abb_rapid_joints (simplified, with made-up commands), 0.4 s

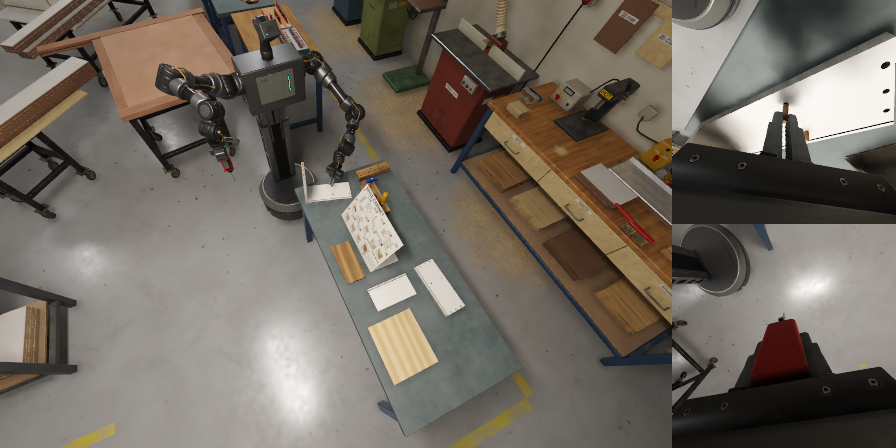R joints 144 40 -144 96 -73 38 -129, 505 -421 497, -1 1 -100, 99 -15 -1, 42. L joints 54 27 -77 76 -56 -21 61, 557 142 50, 16 -31 -94, 89 46 0, 6. Torso joints 867. Base. Camera 1546 -411 1575, -41 25 -88, 47 88 4
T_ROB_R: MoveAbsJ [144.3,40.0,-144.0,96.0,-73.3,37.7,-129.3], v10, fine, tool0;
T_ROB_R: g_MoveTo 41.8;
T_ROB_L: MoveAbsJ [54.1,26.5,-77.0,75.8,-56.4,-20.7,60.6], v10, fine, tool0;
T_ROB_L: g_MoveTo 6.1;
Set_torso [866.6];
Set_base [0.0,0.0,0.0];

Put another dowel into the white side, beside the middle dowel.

T_ROB_R: MoveAbsJ [144.3,39.8,-143.9,95.8,-73.4,37.9,-129.3], v10, fine, tool0;
T_ROB_R: g_MoveTo 32.3;
T_ROB_L: MoveAbsJ [53.5,26.0,-77.4,74.0,-55.1,-20.3,59.1], v20, fine, tool0;
T_ROB_L: g_MoveTo 0.1;
